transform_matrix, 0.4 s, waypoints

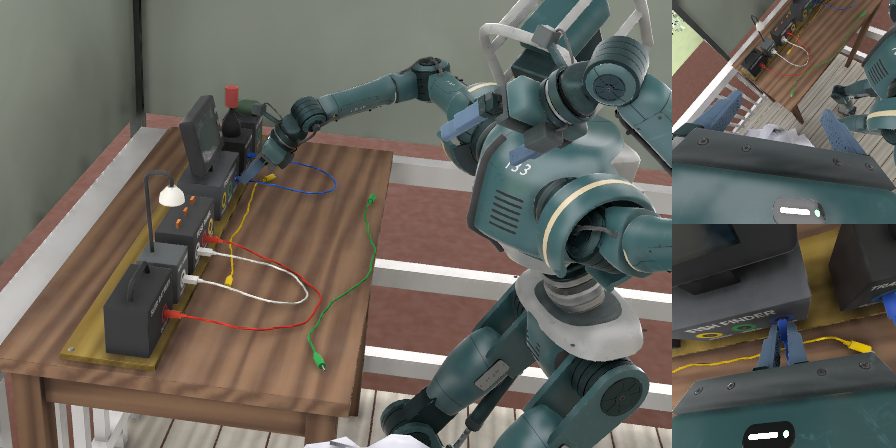R 451 -540 874, 58 -24 -78, -39 -92 -1, 11. L 305 298 1301, 38 -63 -67, -91 -14 -39, 110. Base. Camera 811 1298 1747, -27 -85 -46, -96 26 7
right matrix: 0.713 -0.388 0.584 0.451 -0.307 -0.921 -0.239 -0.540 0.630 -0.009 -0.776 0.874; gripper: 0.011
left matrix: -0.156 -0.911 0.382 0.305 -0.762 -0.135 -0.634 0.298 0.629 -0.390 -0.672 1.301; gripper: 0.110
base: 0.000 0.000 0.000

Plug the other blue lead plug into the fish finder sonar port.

right matrix: 0.705 -0.377 0.601 0.469 -0.298 -0.926 -0.231 -0.547 0.643 -0.016 -0.765 0.870; gripper: 0.000
left matrix: -0.155 -0.912 0.381 0.307 -0.762 -0.135 -0.633 0.297 0.629 -0.388 -0.674 1.301
